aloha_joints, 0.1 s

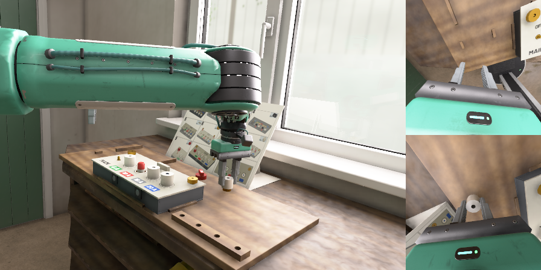R joints 93 32 -107 73 -83 76 -35, 710 -230 829, 0 0 -100, -97 26 0, 32. L joints 103 55 -102 114 -83 86 -152, 526 262 937, -1 0 -100, -50 -87 0, 40. Torso joints 557. Base. Camera 40 -778 1145, 69 69 -21, 71 -70 8
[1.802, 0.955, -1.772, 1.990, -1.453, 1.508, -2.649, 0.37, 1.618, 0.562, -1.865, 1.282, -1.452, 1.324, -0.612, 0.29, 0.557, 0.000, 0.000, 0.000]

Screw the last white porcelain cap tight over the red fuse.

[1.802, 0.956, -1.772, 1.990, -1.453, 1.508, -2.648, 0.37, 1.628, 0.564, -1.861, 1.290, -1.449, 1.335, -0.615, 0.00, 0.557, 0.000, 0.000, 0.000]
